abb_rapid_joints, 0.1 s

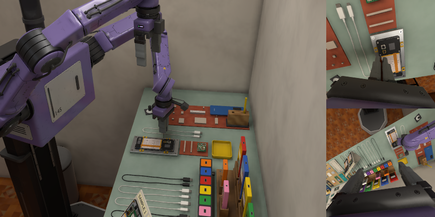R joints 143 -2 76 58 93 134 -169, 419 60 493, 0 0 -100, 0 100 0, 94. L joints 126 56 36 127 -68 -71 -106, 394 236 75, 0 0 -100, -11 -99 0, 7. Torso joints 749. Base. Camera 837 -819 955, -32 76 -56, 92 39 0
T_ROB_R: MoveAbsJ [142.7,-1.9,75.8,58.4,93.4,133.8,-168.5], vmax, fine, tool0;
T_ROB_R: g_MoveTo 94.0;
T_ROB_L: MoveAbsJ [126.2,56.2,35.6,127.2,-68.0,-70.7,-106.0], vmax, fine, tool0;
T_ROB_L: g_MoveTo 7.4;
Set_torso [748.7];
Set_base [0.0,0.0,0.0];

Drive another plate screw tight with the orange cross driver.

T_ROB_R: MoveAbsJ [142.6,-1.7,75.9,58.7,93.5,133.5,-168.1], vmax, fine, tool0;
T_ROB_L: MoveAbsJ [129.5,53.3,31.6,127.5,-67.4,-66.9,-69.1], vmax, fine, tool0;
T_ROB_L: g_MoveTo 0.0;
Set_torso [749.8];
